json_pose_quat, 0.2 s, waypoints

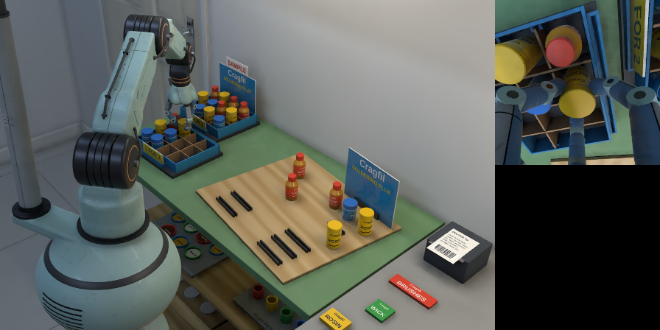R 604 222 81, 1 1 -100, 43 -91 0, 32, tips 0 -24 146, 20 12 146, -22 12 146. Base. Camera -823 -794 1064, 73 40 -55, 48 -88 0
{"arm": {"position": [0.604, 0.222, 0.081], "rotation": [0.003, -0.976, -0.218, -0.007], "gripper": 0.032, "thumb": [0.000, -0.024, 0.146], "index": [0.020, 0.012, 0.146], "middle": [-0.022, 0.012, 0.146]}, "base": [0.000, 0.000, 0.000]}

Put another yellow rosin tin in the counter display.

{"arm": {"position": [0.604, 0.222, 0.074], "rotation": [0.003, -0.976, -0.218, -0.009], "gripper": 0.017, "thumb": [0.000, -0.018, 0.144], "index": [0.015, 0.008, 0.144], "middle": [-0.016, 0.007, 0.143]}}
